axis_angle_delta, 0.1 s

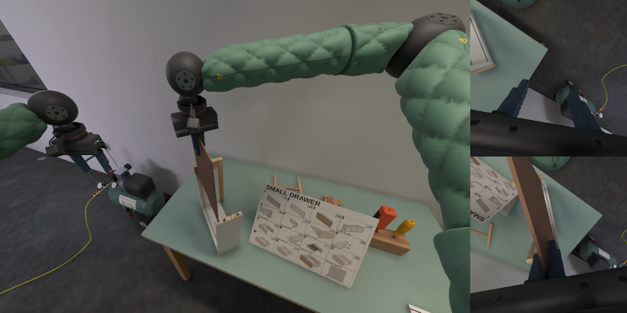R 548 108 506, 3 0 -100, -42 91 -1, 3. L 560 467 423, 0 0 -100, 0 100 0, 62. Base. Camera 148 6 801, 78 -1 -62, 0 -100 0

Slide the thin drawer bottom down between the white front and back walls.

right position: -0.1 -0.1 -0.1; rotation: 0.59 -0.40 -0.70 0.7; gripper: 0.0
left position: 0.0 0.0 0.0
base: 0.0 0.0 0.0
